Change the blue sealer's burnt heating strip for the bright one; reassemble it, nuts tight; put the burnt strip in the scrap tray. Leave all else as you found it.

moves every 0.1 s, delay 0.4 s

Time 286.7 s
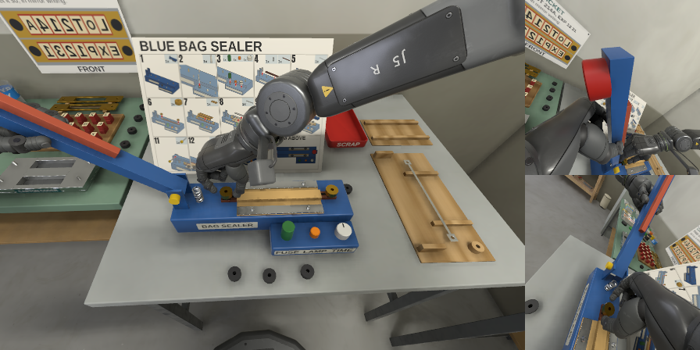C550 R484589315500600500402500518018t515524625i515570625m506543574r490540566l478539559e570498291 L428551311598517506506500400016t515475624i515434626m506455562r490457555l478459551e367551209 E496540

R501500499t500505500i500495500
Rt500505500
R501500499500496500500t500505500i500495500
R500499498500475499500t499500500i500495500
R500499499500452499500i500495500e524565539
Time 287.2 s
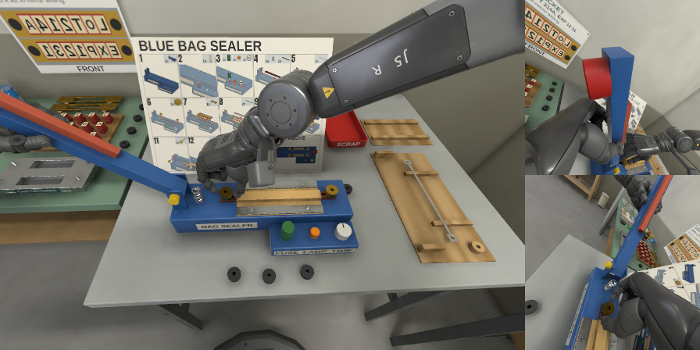C550 R484589314500600500402500519015t516526625i515569625m506543574r490540566l478539559e569497290 L428551311598517506506500400016t515475624i515434626m506455562r490457555l478459551e366551208 E496540

R503500502500441500500i500494500
R502500501500437501500t500506499i500496499
R502500499500437500500t501510498i502491497m500500498r500500499l500500499
R502500498500437499500t501513496i502486495m500500497r500500497l501500497
R502499498500437499500
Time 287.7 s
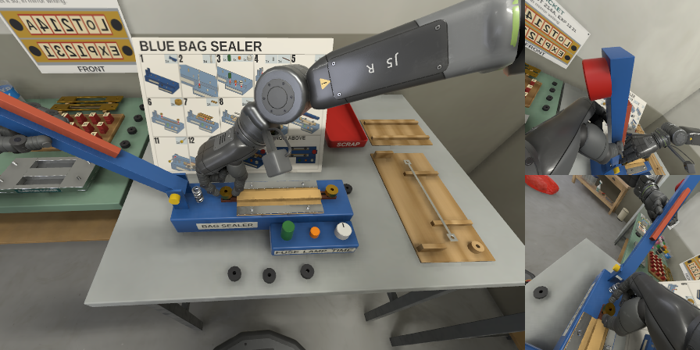C550 R484589314501600500403501474012t515527625i515564626m506544574r490540566l478539559e575518302 L428551311598517506506500400016t515475624i515434626m506455562r490457555l478459551e366551208 E496540

R502499499500437499500i502486496m500500497r500500497
R502499499500437499500i502487496m500500497r500500497l501501498
R502499499500438499500t501510498m500500497l501500498e451511495
R503499499500438499500m500500497r500500497l500500498e459502492
R502499500500438500500m500500497r500500497l500500498e465483487
